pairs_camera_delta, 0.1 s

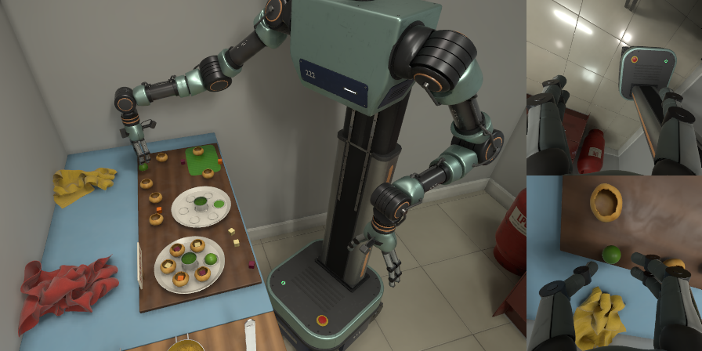R -463 -72 1347, 1 78 63, 59 50 -63, 46, tips 0 -32 146, 12 31 147, -12 31 147. L 304 244 992, 1 78 63, -64 -48 60, 126, tips 0 75 145, 12 -74 147, -12 -74 147. Base. Camera 859, -1 -78 -63

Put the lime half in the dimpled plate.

R: position x=-7 y=+6 z=+12 rotation rx=+0.4 ry=+0.4 rz=+0.1 grip=+1 thumb thumb_x=+0 thumb_y=+0 thumb_z=+0 index index_x=+0 index_y=-1 index_z=+0 middle middle_x=+0 middle_y=-1 middle_z=+0 | L: position x=+0 y=+0 z=+0 rotation rx=+0.0 ry=+0.0 rz=+0.0 | base forward=+0 left=+0 turn_left=+0.0
